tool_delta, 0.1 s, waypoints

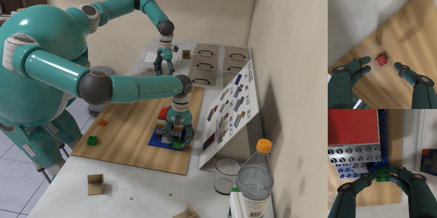R 83 703 912, 1 100 -1, 97 -2 -25, 25, tips 0 -21 145, 12 21 146, -12 21 146. L 29 653 1382, 0 100 1, 63 0 -78, 52, tips 0 35 146, 12 -34 147, -12 -34 146. Base. Camera 739, 2 52 85, 100 -4 0

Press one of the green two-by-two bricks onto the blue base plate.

R502499501500500500485t500527488i500477490m500477490 L500500501500500500499t500500500i500501500m500499500 B500500500
